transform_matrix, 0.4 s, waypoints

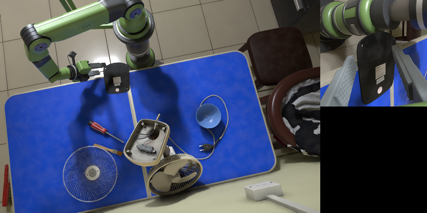R 113 -173 40, -31 68 -67, -28 61 74, 56. Camera 525 87 1193, -19 1 -98, 4 100 0
matrix: -0.908 -0.282 -0.311 0.113 -0.419 0.606 0.675 -0.173 -0.002 0.744 -0.669 0.040; gripper: 0.056

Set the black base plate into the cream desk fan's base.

matrix: -0.907 -0.281 -0.313 0.098 -0.420 0.609 0.673 -0.140 0.002 0.742 -0.670 -0.008
